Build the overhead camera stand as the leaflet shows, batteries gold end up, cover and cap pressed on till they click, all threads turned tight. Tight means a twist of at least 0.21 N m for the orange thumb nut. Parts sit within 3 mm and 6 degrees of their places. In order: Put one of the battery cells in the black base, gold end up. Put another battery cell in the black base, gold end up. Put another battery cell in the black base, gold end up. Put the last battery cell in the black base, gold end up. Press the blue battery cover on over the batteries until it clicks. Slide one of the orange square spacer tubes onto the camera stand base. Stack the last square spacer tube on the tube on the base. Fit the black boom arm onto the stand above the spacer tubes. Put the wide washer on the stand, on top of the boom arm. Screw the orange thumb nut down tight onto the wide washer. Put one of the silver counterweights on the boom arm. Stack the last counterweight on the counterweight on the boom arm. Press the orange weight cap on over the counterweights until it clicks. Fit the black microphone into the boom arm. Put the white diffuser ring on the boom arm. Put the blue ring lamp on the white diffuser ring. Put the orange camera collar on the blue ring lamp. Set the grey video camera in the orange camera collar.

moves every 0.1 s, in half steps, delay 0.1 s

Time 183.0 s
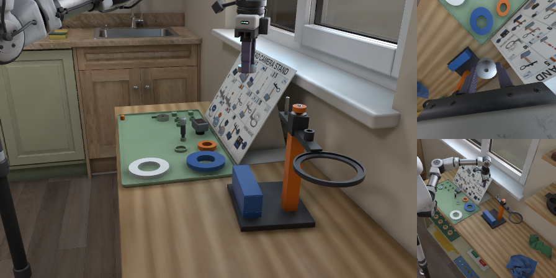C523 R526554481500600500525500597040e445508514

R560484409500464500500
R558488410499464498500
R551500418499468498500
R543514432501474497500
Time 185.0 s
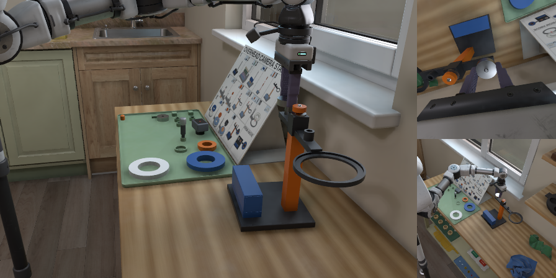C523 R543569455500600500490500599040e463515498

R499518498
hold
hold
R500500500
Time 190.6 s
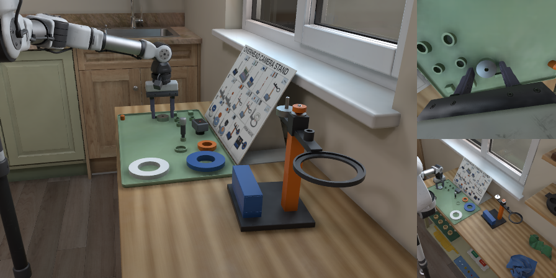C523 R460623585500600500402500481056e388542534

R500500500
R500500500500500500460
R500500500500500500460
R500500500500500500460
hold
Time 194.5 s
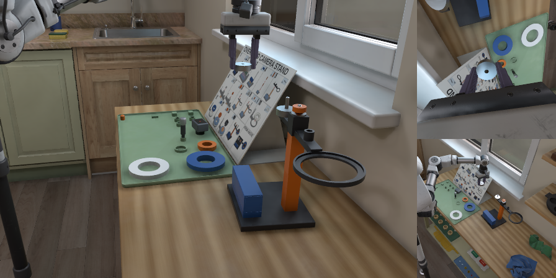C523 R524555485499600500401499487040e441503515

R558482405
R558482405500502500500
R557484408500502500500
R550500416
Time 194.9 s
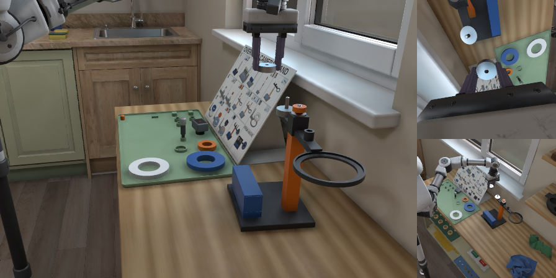C523 R534551469499600500401499488040e452502505

R541518432501502497500
R523536461
R510542485
R501528502
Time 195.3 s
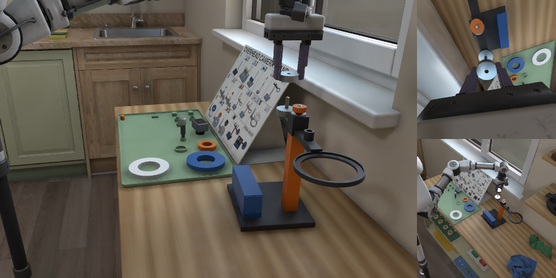C523 R543556455500600500401500489040e462505495

R499510503
hold
hold
R499512498
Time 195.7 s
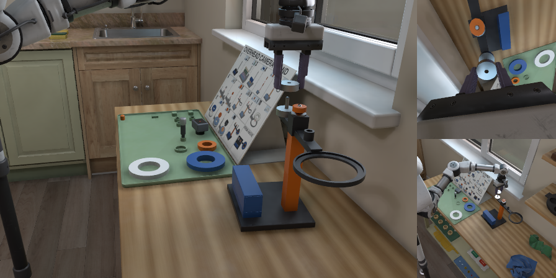C523 R543558455500600500401500489040e462506496

R497522499
R498524501498500501500
R501518502
R500518500
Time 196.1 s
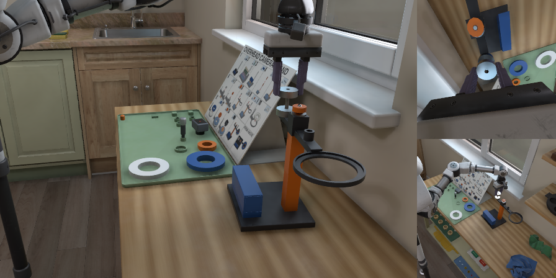C523 R543562455500600499401499489040e462508496

R499524498
R500530500
R500532500
R500520500
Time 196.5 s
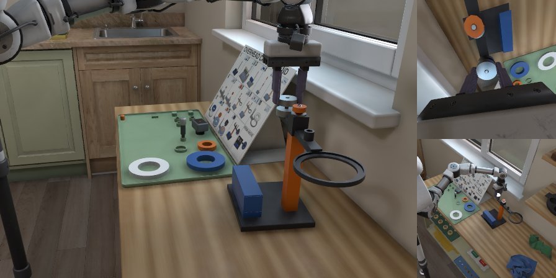C523 R543568455500600499401499489040e462510497

hold
hold
R500502500500500500516
hold
hold
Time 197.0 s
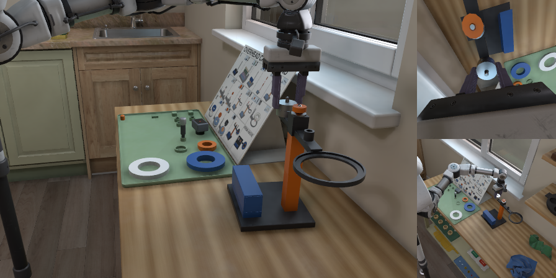C523 R543569455500600499401500489041e462511497

hold
hold
hold
R500488500
R500468500
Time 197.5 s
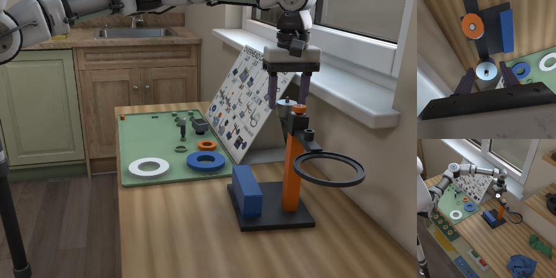C523 R543569455500600499401500489056e462511497

R492448514500504500473
R480438537500510500500
R465448567500516500500
R453470589500522500500
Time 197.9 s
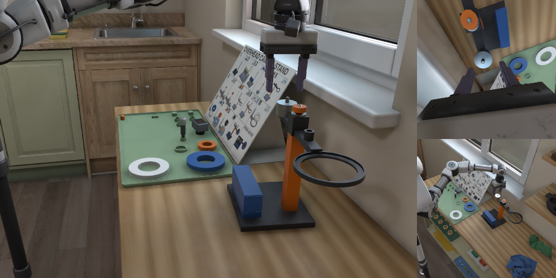C523 R540559459500600499400500494056e460507499

R443494599500524500500e433504570
R439506601500526500500
R437512598500526500500
R435516594501528502500
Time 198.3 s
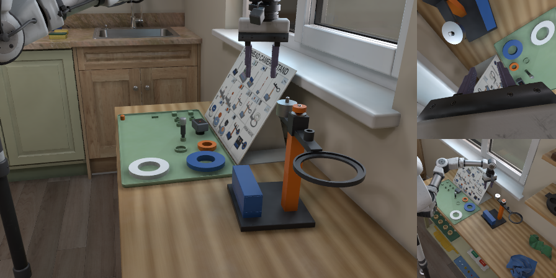C523 R527558482501600499401501513032e442506515

R430520590501528502500
R428526587500526500500
R425532584500526500500
R423538581499526503500
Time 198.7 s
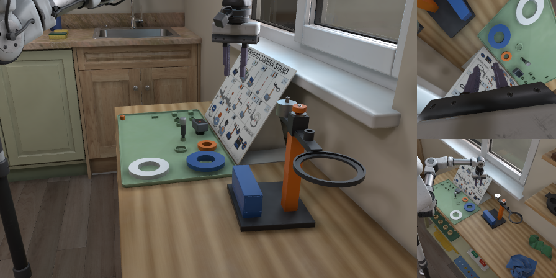C523 R513563499501600500405501532029e425509525

R423540578499526503500
R424542576500526500500
R423542574500526500500
R421542575500526500500
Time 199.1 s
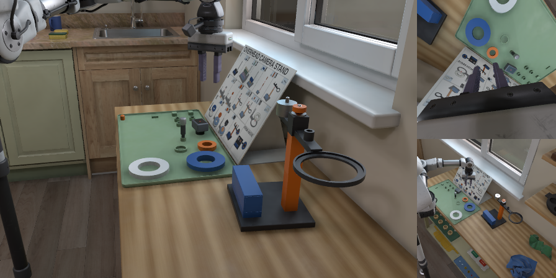C523 R497571515500600499413501549029e407514532

R421544575501524502500
R421544575500524500500e414536512
R423544574500526500500
R422542577500526500500
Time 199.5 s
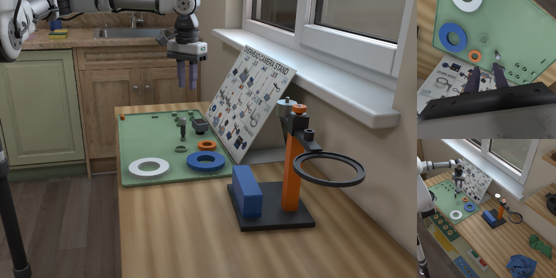C523 R481580530501600499423501563029e390521534

R421542575501526502500
R421544575501526502500
R423544574500526500500
R424542576500526500500
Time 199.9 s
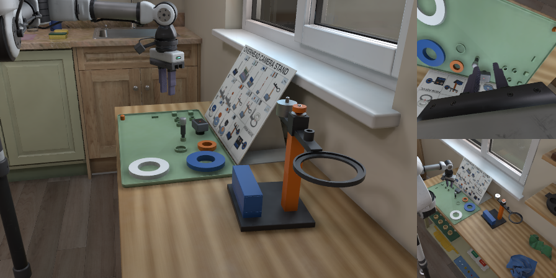C523 R465589545500600499436500577029e375525533

R422542577500526500500
R422542577500526500500
R421544575500524500500
R423542574502524499500
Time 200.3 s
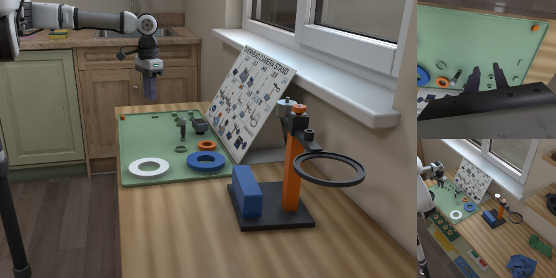C523 R451597558500600499449501586029e366529531

R421542575503526501500
R422544577501526502500
R424544576501526502500
R426542572500524500500
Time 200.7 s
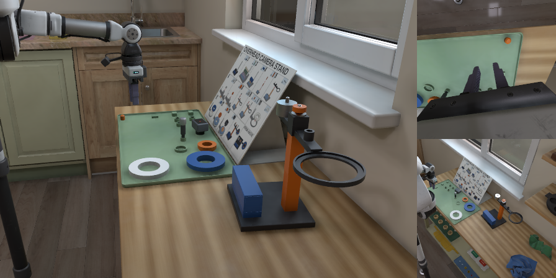C523 R433607576500600499467500594029e358534528

R439540557500520500500
R460542538500514500500
R483534519
R494518506
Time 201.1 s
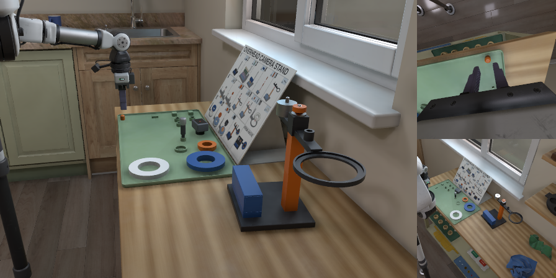C523 R424615584500600499477501597029e356538527

hold
R500500500
hold
R500504500
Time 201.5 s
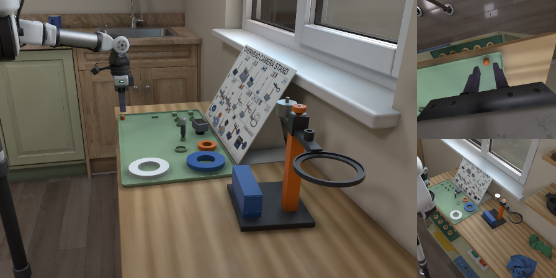C523 R424615584500600500477500597029e356538527

R500518500
R500534500502500499500
R503542501e503528498
R501536502e503526498
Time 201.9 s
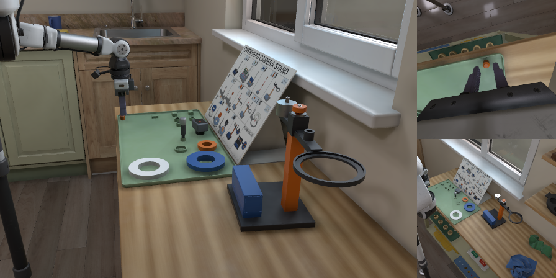C523 R424621584500600500477500597029e357541527

R500520500
R500506500
hold
hold
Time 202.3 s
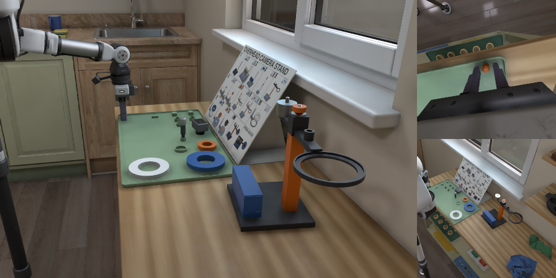C523 R424624584500600500477500597029e357543527

R500500500500500500471
hold
hold
hold
hold
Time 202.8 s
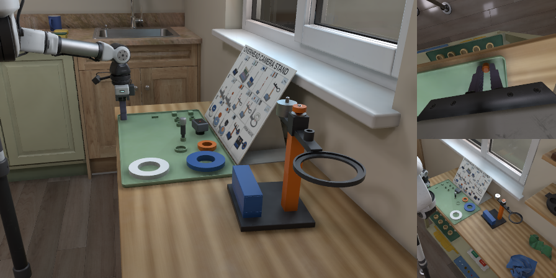C523 R424623584500600500477500597015e357543527

hold
R500498500
R500480500
R500458500
R503430498
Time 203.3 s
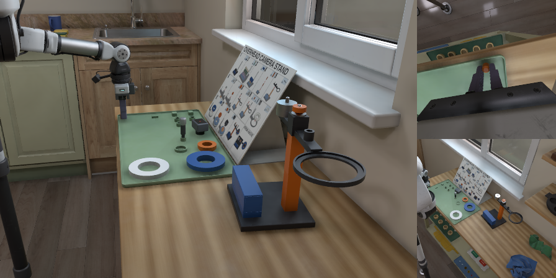C523 R424621584500600500477500597015e357543527

R507410491498498501500
R515398482498494501500
R525398471500490500500
R535406458500486500500
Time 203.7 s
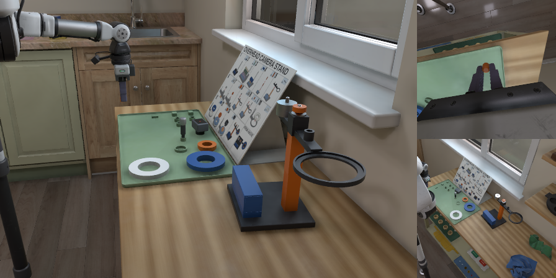C523 R426603582500600500474500597015e355534527

R544416446500484500500
R554430435498480501500
R562442428498478501500
R568454422498476501500
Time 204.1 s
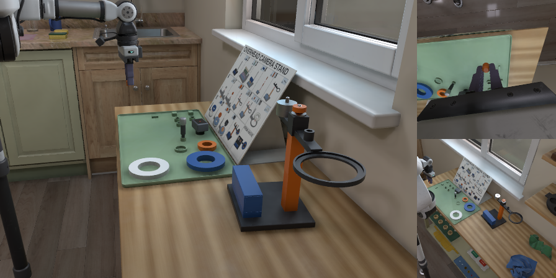C523 R438585569500600500460499592015e357522527

R570462419499474498500e528480509
R570468419499474498500e534484510
R570468419499474498500e539486511
R570468419500474500500
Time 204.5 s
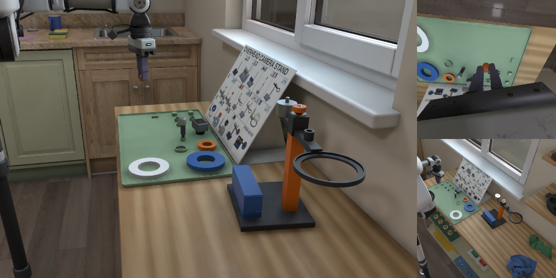C523 R452578552500600500445500583015e364518529

R570468419500474500500
R569468417498474501500
R569468417498474501500
R570468419500474500500
